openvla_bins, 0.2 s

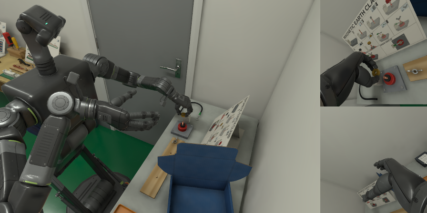R -48 -8 614, 77 -31 56, 61 61 -50, 96, tips 15 -12 123, 21 106 124, 4 106 125, -13 107 122, -28 104 102. L 133 42 1171, 10 66 74, -97 -11 23, 20, tips 15 -27 124, 24 -61 125, 6 -62 125, -10 -43 56, -22 -41 51. Base. Camera 962, 0 -75 -66

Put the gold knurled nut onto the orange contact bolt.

128 128 128 128 128 128 255 128 128 128 128 128 128 128 128 128 128 128 128 128 128 128 131 128 141 112 116 134 12 128 127 128 128 129 127 128 129 128 128 128 128 128 128 128 128 128 128
